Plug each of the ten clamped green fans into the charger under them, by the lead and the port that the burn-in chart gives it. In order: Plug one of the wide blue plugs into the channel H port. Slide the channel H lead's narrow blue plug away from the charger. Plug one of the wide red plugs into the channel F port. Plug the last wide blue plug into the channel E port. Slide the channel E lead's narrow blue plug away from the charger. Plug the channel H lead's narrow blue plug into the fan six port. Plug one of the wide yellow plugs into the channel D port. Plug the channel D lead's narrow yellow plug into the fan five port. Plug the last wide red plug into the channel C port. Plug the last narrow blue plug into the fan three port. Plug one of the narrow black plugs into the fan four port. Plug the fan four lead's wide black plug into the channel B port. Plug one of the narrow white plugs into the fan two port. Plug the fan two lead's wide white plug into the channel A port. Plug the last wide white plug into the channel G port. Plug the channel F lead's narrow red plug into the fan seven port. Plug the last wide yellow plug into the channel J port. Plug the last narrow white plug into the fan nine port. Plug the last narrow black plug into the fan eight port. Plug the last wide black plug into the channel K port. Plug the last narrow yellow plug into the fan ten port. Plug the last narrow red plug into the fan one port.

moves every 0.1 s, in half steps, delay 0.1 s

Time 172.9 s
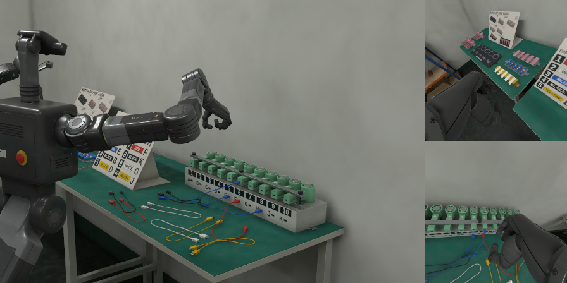C514 R499609738486596526598510515011t517529606i517566608m506543574r490540565l479539560e473583646 L312610847530595499529490405014t517473607i517433608m507456574r490460566l479461559e241587784

hold
B501496494
B504489482
B506480468
R509504498 B508472456
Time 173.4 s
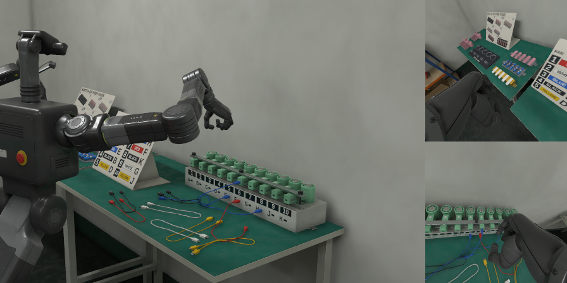C514 R502608733488596526599509512011t517529607i517566608m506543574r490540565l479539560e474583643 L318610848530595498526489404014t517473607i517433608m507456574r490460566l479461559e244587785

B510464446
B512459437
B512454429
B513450423
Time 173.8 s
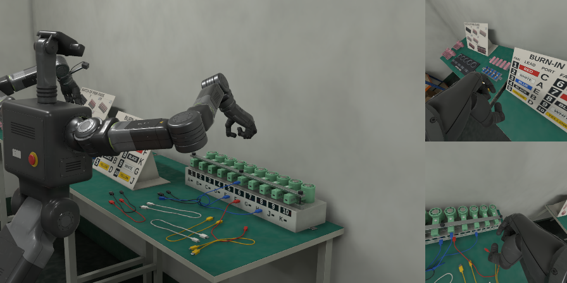C514 R523609702491596528599510496011t517529607i517566608m506543574r490540565l479539560e479583621 L359610845529595493510490401014t517473607i517433608m507456574r490460566l479461559e272587795

B513449421
B513449420
B512449421
B512451425
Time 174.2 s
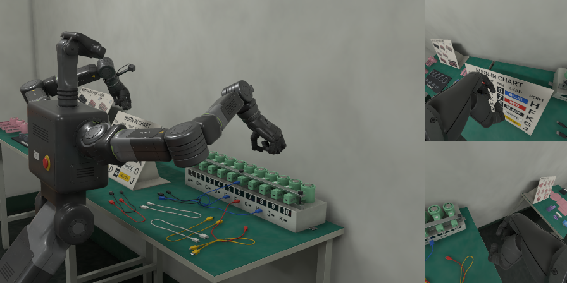C514 R540609655498596529596510474011t517529606i517566608m506543574r490540565l479539560e479583585 L413610831526596487488490401014t517473607i517433608m507456574r490460566l479461559e317587802

B512455429
B511461438
B510467448
B508474460
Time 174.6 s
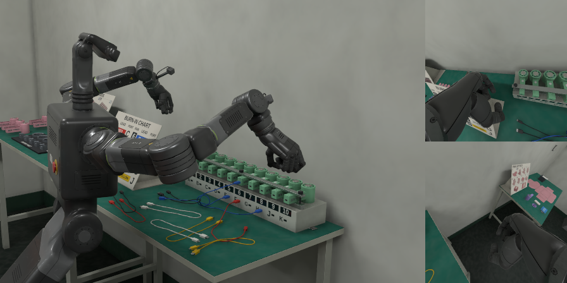C514 R546610612503596529589510456011t517529606i517566608m506543574r490540565l479539560e472583554 L456610808523596482469490405014t517473607i517433608m507456574r490460566l479461559e357587799

B505482471
B503490485
hold
hold
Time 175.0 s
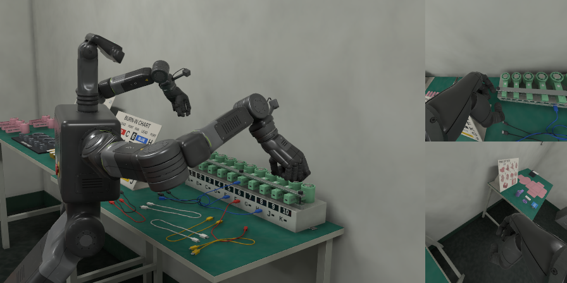C514 R546609596505596529586510450011t517529606i517566608m506543574r490540565l479539560e467583542 L470610798522596480462490408014t517473607i517433608m507456574r490460566l479461559e374587795

hold
hold
hold
L506510479500492498500
